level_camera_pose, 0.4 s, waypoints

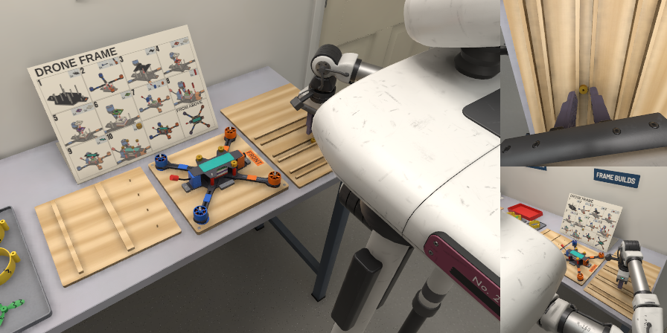R 199 754 910, 0 100 0, -76 0 65, 23. Base. Camera 800, 2 70 71, 100 -2 0
R550689478500600500424500565023 B500500500

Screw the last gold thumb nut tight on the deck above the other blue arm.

R550693477
